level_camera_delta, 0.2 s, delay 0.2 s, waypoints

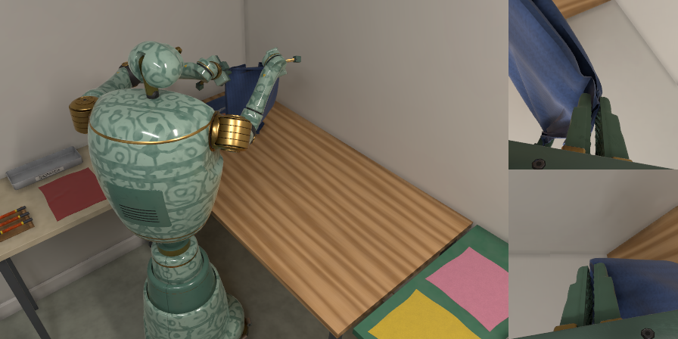R 88 842 1719, 12 43 89, 37 82 -45, 5. L -123 845 1655, 35 44 83, -47 -68 56, 6. Base. Camera 1245, -1 64 77, 100 2 0

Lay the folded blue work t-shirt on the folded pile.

R501499497500500500495 L503498497501500500501 B445484420
